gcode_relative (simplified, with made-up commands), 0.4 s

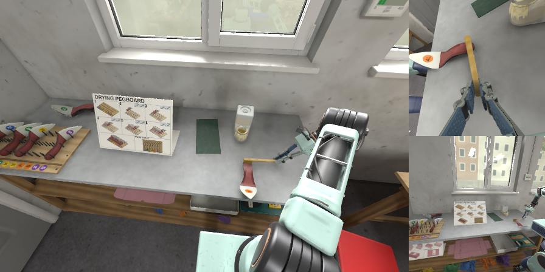R 503 -185 41, -19 66 -72, 98 5 -21, 13. Base. Head 6 49. Camera -2 143 762, 66 7 -75, 10 -99 0

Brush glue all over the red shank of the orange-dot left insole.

G91 G1 X0.1 Y1.6 Z-3.9 A-0.7 B-0.1 C0.0 S9.8
